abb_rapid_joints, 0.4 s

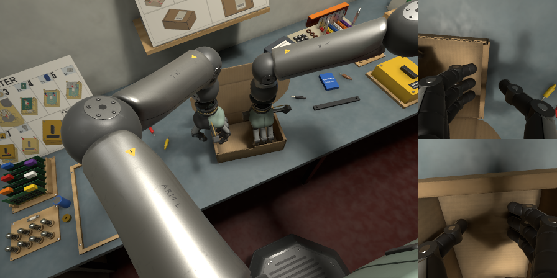R joints 88 4 -116 69 -64 7 -11, 569 -23 20, 0 0 -100, -98 21 0, 58, tips 0 -39 145, 23 37 146, 0 37 146, -23 37 146. L joints 97 21 -117 82 -67 10 49, 583 144 91, 0 1 -100, 21 98 1, 34, tips 0 26 145, 23 -24 146, 0 -25 146, -23 -25 146. Torso joints 762. Base. Camera 179 243 763, 51 -11 -85, -38 -92 -11
T_ROB_R: MoveAbsJ [87.6,4.2,-116.4,68.8,-64.2,7.2,-11.2], vmax, fine, tool0;
T_ROB_R: g_MoveTo 58.3;
T_ROB_R: Set_thumb [0.0,-38.7,145.0];
T_ROB_R: Set_index [23.0,37.3,146.3];
T_ROB_R: Set_middle [0.0,37.3,146.2];
T_ROB_R: Set_ring [-23.0,37.3,146.2];
T_ROB_L: MoveAbsJ [97.4,21.2,-117.1,82.0,-67.3,10.0,48.7], vmax, fine, tool0;
T_ROB_L: g_MoveTo 33.7;
T_ROB_L: Set_thumb [0.0,26.1,144.8];
T_ROB_L: Set_index [23.0,-24.2,146.4];
T_ROB_L: Set_middle [0.0,-25.3,146.1];
T_ROB_L: Set_ring [-23.0,-25.3,146.2];
Set_torso [761.5];
Set_base [0.0,0.0,0.0];

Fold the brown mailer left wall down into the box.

T_ROB_R: MoveAbsJ [86.2,3.9,-117.3,68.4,-62.9,5.7,-11.1], vmax, fine, tool0;
T_ROB_R: g_MoveTo 55.0;
T_ROB_R: Set_thumb [0.0,-34.7,144.0];
T_ROB_R: Set_index [23.0,37.2,147.4];
T_ROB_R: Set_middle [0.0,37.9,146.7];
T_ROB_R: Set_ring [-23.0,37.0,147.6];
T_ROB_L: MoveAbsJ [96.9,22.3,-117.5,80.7,-67.0,10.6,46.4], vmax, fine, tool0;
T_ROB_L: g_MoveTo 25.0;
T_ROB_L: Set_thumb [0.0,23.0,144.8];
T_ROB_L: Set_index [23.0,-21.9,146.3];
T_ROB_L: Set_middle [0.0,-22.5,146.2];
T_ROB_L: Set_ring [-23.0,-22.3,146.1];
Set_torso [760.2];
